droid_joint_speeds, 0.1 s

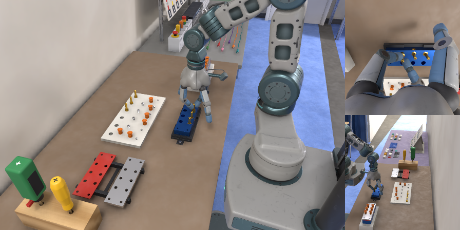R joints 82 -74 1 132 0 47 -57, 352 -204 72, 0 0 -100, 66 75 0, 3, tips 0 -11 157, 98 0 156, 0 11 157, -98 0 156. Torso joints 581. Base. Camera 164 562 654, 26 -73 -63, -94 -33 -1

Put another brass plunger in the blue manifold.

[0.00, 0.01, 0.08, 0.04, 0.00, -0.12, 0.00, 1.00, 0.000, 0.000, 0.000, 0.000, 0.000, 0.000, 0.000, 0.000, 0.000, 0.000, 0.000, 0.000, -0.001, 0.000, 0.000, 0.00]
